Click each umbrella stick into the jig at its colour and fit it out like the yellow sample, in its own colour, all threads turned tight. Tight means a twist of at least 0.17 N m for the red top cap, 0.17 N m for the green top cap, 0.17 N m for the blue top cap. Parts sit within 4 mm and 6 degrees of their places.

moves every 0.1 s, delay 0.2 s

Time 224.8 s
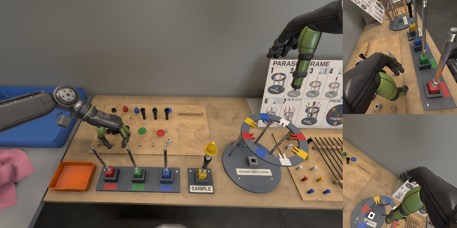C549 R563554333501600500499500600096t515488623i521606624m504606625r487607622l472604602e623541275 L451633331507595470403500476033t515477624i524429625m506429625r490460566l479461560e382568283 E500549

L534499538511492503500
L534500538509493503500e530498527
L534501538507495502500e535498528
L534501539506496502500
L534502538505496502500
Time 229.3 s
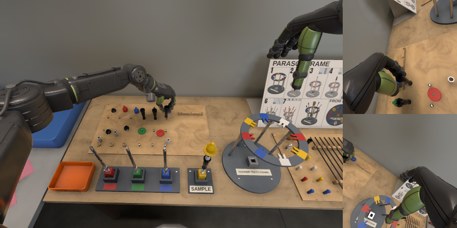C549 R563554332501600500499500600096t515488623i521606624m504606625r487607622l472604602e622541275 L493630370499600500409499458008t515466625i525442626m506444625r491460560l479461554e419565311 E500549

L500462458500511500500
Re500501501 L501462458500507500500m499505498e483477491
L502462458500505500500r499499499l500499499e485474491
L502463457499504500500
L502464456499503500500
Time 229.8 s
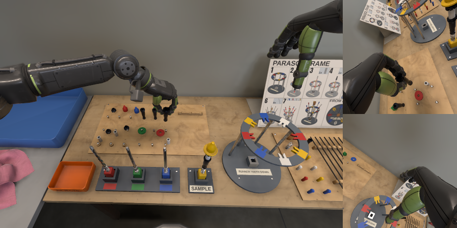C549 R563554333501600500499500600096t515488623i521606624m504606625r487607622l472604602e622541275 L494610349499600501403500476008t515466624i524442626m506444625r491460558l479460552e406553306 E500549

L502465455499503500500m500504498r500498499l500499500
L502467454
L502470454499502500500e492480491
L502478457499502499500e494483492
L501487464499502500500e496488494
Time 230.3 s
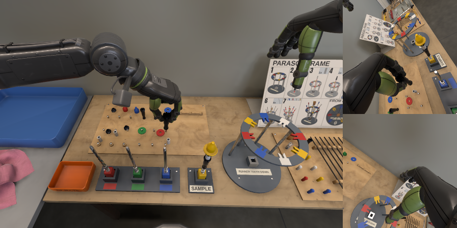C549 R563554333501600500499500600096t515488623i521606624m504606625r487607622l472604602e622541275 L495591325499600501402500481008t515466624i524442626m506445625r490458556l478458551e400542301 E500549

L500494479499501500500
hold
hold
hold
hold
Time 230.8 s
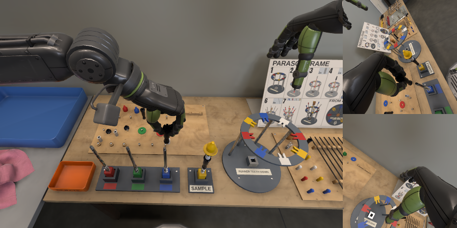C549 R563554333501600500499500600096t515488623i521606624m504606625r487607622l472604602e622541276 L496585311500600500401500484008t515466624i524442626m506444625r490457556l478458551e398536298 E500549

L499499498
L499499497
L498499495
L498500494
L498500494
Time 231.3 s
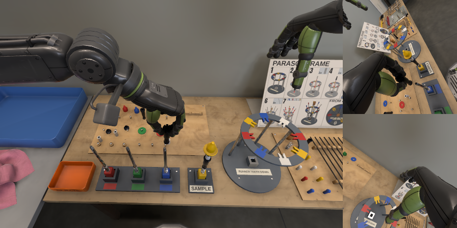C549 R563554333501600500499500600096t515488623i521606624m504606625r487607622l472604602e622541275 L496585311500600500401500484008t515466624i524442626m506444625r490457556l478458551e398536298 E500549

L497499494
L497499493
L497500493
L498502496
L499504498
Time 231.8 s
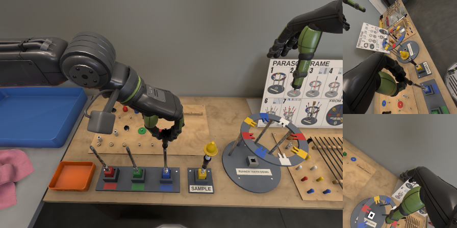C549 R563554333501600500499500600096t515488623i521606624m504606625r487607622l472604602e622541275 L495585307500600500401500484008t515466624i524442626m506444625r490457556l478458551e396536297 E500549

L500505499
L500505499
L499505499
hold
L499501499
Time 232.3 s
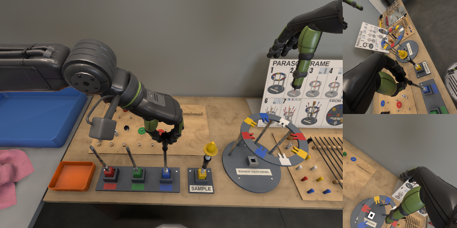C549 R563554333501600500499500600096t515488623i521606624m504606625r487607622l472604602e622541275 L495588307500600500401500484008t515466624i524442626m506444625r490457556l478458551e396537297 E500549

hold
hold
L499512500
L499525501
L498531502498500499500e500515503
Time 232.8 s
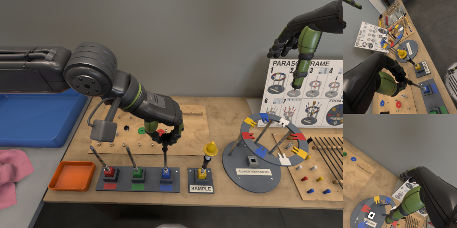C549 R563554333501600500499500600096t515488623i521606624m504606625r487607622l472604602e622541275 L495589307500600500401500484008t515466624i524442626m506444625r490457556l478458551e396538297 E500549

L498530503495500499500
L499530503491500498500
L499530501488500498500
L499530501489500498500
L499528500492500499500
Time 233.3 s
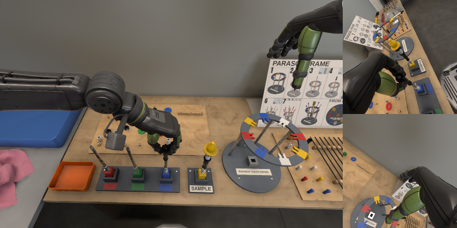C549 R563554333501600500499500600096t515488623i521606624m504606625r487607622l472604602e622541275 L495606308502599489401500484008t515466624i524442626m506445625r490457556l478458551e396547299 E500549

L499523500495500499500
L499517499t501491498i499506499m500503499
L499508498500499500500t500497499i500502499m500501499
L500502498t500501500i500499500m500499500
Lt500503500i500497500m500497500
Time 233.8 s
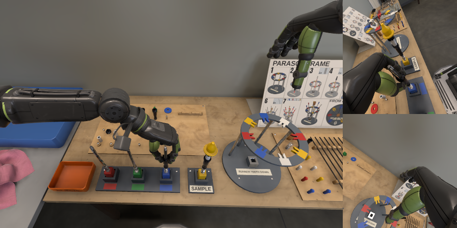C549 R563554333501600500499500600096t515488623i521606624m504606625r487607622l472604602e622541275 L495619308503598479401500484008t515467624i524442626m506444625r490457556l478458551e397558300 E500549

Lt500505500i500495500m500495500
L499499499500501500500i500495500m500492501r500501502l501502502
Lt500501500m500494501r500502506l501503503
Li499499500r500501504l500502505
Lr500501503
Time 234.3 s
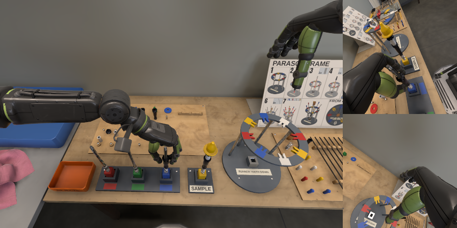C549 R563554333501600500499500600096t515488623i521606624m504606625r487607622l472604602e622541275 L495619308503598479401500484020t515472625i524436626m506437625r490458557l479460552e397558300 E500549

L499499502t500504500i500495500m500495500r500500502l500500503
L498498512t500506500i500494500m500494500e500497501
L495497524501499500500r500500502l501500502
L493498536502496500500r500500502
L491502542504493501500r500500502l500500502
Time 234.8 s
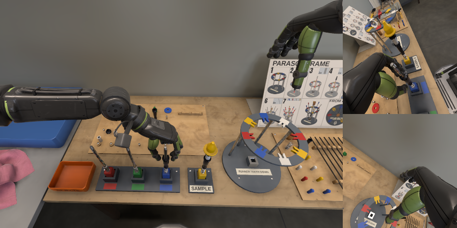C549 R563554333501600500499500600096t515488623i521606624m504606625r487607622l472604602e622541275 L494619312503598479401500484029t515475625i524431626m506431626r490459563l478461557e397557300 E500549

L489507545506490502500r500500502
L488509546508488502500l500500501e503500502
L488511546509487502500r500501501e504497503
L489512546508487503500e507498505
L489512546506491502500e511506507
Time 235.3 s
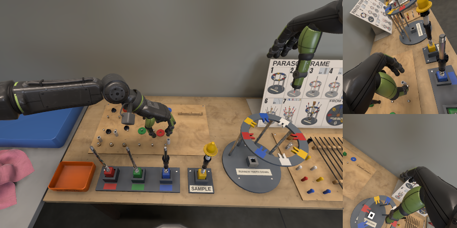C549 R563554333501600500499500600096t515488623i521606624m504606625r487607622l472604602e622541275 L489622336503599489405499468032t515477625i524430626m506430626r490459565l478461559e399558301 E500549

L489512547504494501500e515511509
L489512547503496501500e517513509
L489513546502497501500e521515510
L489513545502497501500e524515511
L490513542502497500500
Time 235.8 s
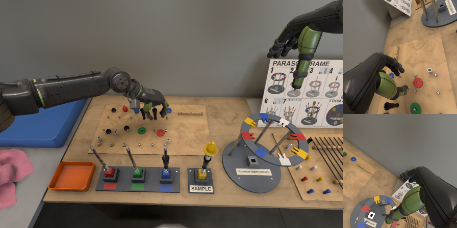C549 R563554333501600500499500600096t515488623i521606624m504606625r487607622l472604602e622541275 L483629362501600497411499455032t515477625i524430626m506430626r490460566l478461560e405562305 E500549

L493512531502498500500
L495509520502498501500
L497505509
hold
L499499499
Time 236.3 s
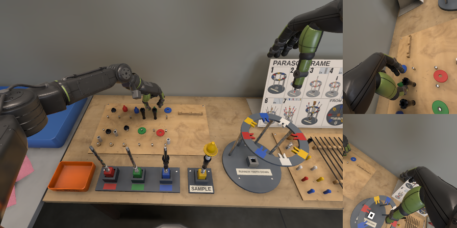C549 R563554332501600500499500600096t515488623i521606624m504606625r487607622l472604602e622541275 L479636380500600499413499451032t515477625i524430626m506430626r490460566l478461560e417569309 E500549

hold
L499501499t500495500i500505500m500505500
L499507499t501495499i500504499m500503499
L500514499t500496500i500504500m500504500
L500517499t500497499i500503499m500502499
L499517499501500499500t500497500i500504500m500504500
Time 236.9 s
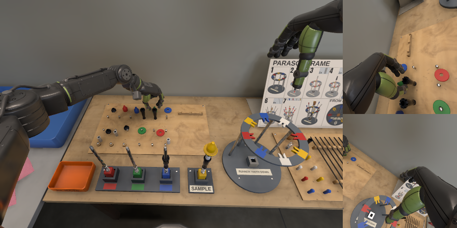C549 R563554333501600500499500600096t515488623i521606624m504606625r487607622l472604602e622541275 L479637380499600500413499451025t515473624i524433626m506433625r490460566l478461560e417570309 E500549

L499510499t500497500i500505500m500505500
L499504499
L499500499500499500500t500497500i500505500m500505500
L499499499t500497500i500505500m500505500
Lt500497500i500505500m500505500
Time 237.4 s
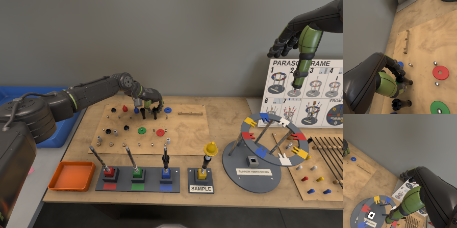C549 R563554332501600500499500600096t515488623i521606624m504606625r487607622l472604602e622541275 L479644380500600500413500451015t515469624i524439625m506438625r490460566l478461560e419575309 E500549

L499499499500501500500t500501500i500500499m500505500
Lm500505500
Lm500505500
Lt501494499i499504500m500500499
Lt501490498i499506499m500501498r500500498l501499498
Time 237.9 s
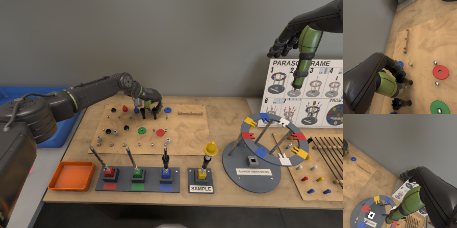C549 R563554333501600500499500600096t515488623i521606624m504606625r487607622l472604602e622541275 L478645380500600500413500451011t515470624i524441625m506446626r490460566l478461560e419575309 E500549

Lt500494499i499504500m500499499r500500497
Li499505499r500500497l501500497
Lt501495499i499506498m500501500r500500497l500500498
Lt502494499r500500497l500500498
Lr500500497l500500498
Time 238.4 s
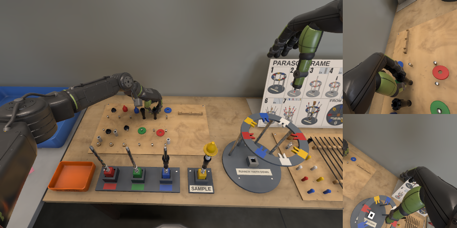C549 R563554333501600500499500600096t515488623i521606624m504606625r487607622l472604602e622541275 L479645380500600500413500451007t514467624i524442626m506447624r490460563l479460557e419575309 E500549

Lt502493498l500500498
Lt502492498i499506498m500501499r500499498l500499498
L499497499r500499498l500499498
L499487498t502493498
L499476496i498507498r499499498l500499498e492484501
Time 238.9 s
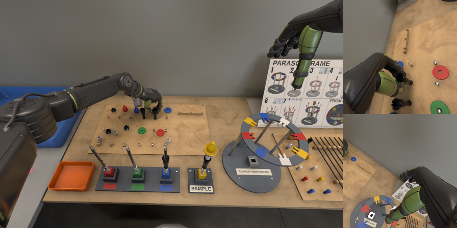C549 R563554333501600500499500600096t515488623i521606624m504606625r487607622l472604602e622541275 L479645380500600500413500451006t514466624i524442626m506448624r490460559l479460554e419575309 E500549

L497470486501501500500e482477499
L496468474501502501500e472476492
L494466464501503501500t503493498r500498499e467475488
L493464459501503500500t503492498i498508497
L493464457500504500500t503491497i498509497
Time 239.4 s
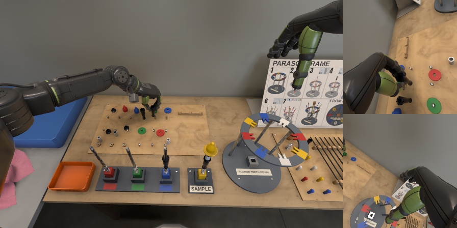C549 R563554332501600500499500600096t515488623i521606624m504606625r487607622l472604602e622541275 L478632372499600501412500453006t514466624i524442626m506448624r490459557l478458551e411567307 E500549

L494464456499506500500t503490497m500501500
L495464456499510500500
L496464457499515500500i498510496e481484484
L496463458498516500500e483486485
L496462458498515500500e486486486
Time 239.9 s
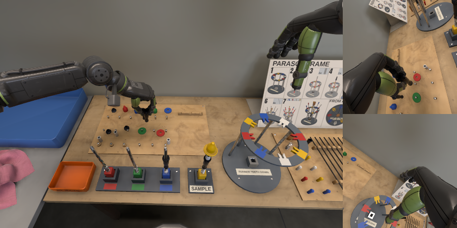C549 R563554333501600500499500600096t515488623i521606624m504606625r487607622l472604602e623541275 L475613350500600502407500464006t515466624i524442626m506449624r490457556l478458551e395555298 E500549

L496461458499514499500
L495463457499513499500
L495465455499512500500
L495469454499511500500
L495477458499509500500e488491484
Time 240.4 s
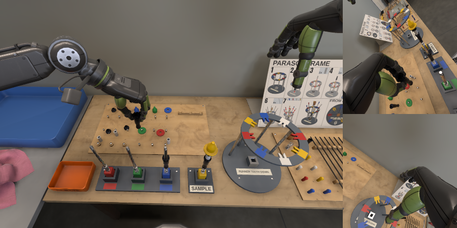C549 R563554333501600500499500600096t515488623i521606624m504606625r487607622l472604602e622541275 L473593328501600501401501489006t515466624i524442626m506449624r490457556l478458551e386547289 E500549

L496485465499507500500
L498493479
hold
hold
hold
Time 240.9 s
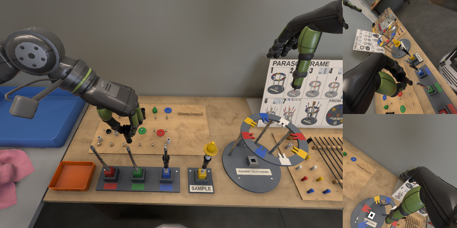C549 R563554333501600500499500600096t515488623i521606624m504606625r487607622l472604602e622541276 L472585311501600500400501501006t515466624i524442626m506449624r490457556l478458551e380544282 E500549

hold
hold
L499499497
L498499495
L498500494
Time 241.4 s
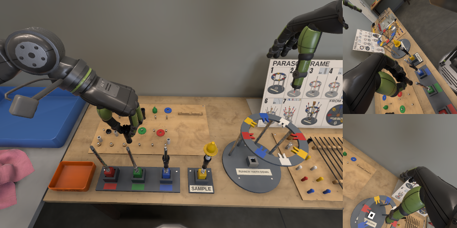C549 R563554333501600500499500600096t515488623i521606624m504606625r487607622l472604602e622541276 L472585311501600500400501501006t515466624i524442626m506449624r490457556l478458551e380544282 E500549

L498500494
L498500494m500499500
L498499494
L499501495
L499503497
